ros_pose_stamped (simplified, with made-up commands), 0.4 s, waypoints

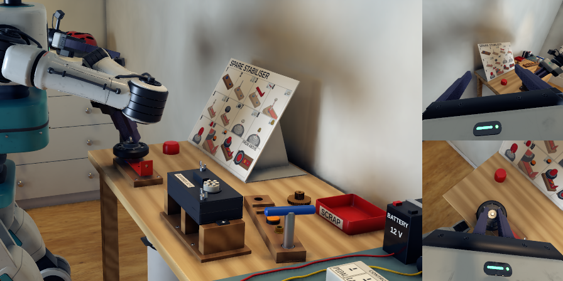R 356 43 91, 36 36 -86, 71 -71 0, 24. L 335 410 270, 80 -57 -17, -53 -81 24, 128. Base. Camera 122 -1586 560, 26 92 -28, 96 -27 2
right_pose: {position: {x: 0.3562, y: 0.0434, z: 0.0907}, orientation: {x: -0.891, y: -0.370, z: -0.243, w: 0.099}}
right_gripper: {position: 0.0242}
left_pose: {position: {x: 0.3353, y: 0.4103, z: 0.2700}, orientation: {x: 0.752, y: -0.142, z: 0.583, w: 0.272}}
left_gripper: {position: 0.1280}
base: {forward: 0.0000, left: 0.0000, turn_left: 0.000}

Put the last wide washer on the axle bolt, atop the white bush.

right_pose: {position: {x: 0.3564, y: 0.0434, z: 0.0917}, orientation: {x: -0.891, y: -0.370, z: -0.243, w: 0.099}}
right_gripper: {position: 0.0372}
left_pose: {position: {x: 0.3351, y: 0.4102, z: 0.2699}, orientation: {x: 0.752, y: -0.142, z: 0.583, w: 0.272}}
base: {forward: 0.0001, left: 0.0001, turn_left: 0.000}
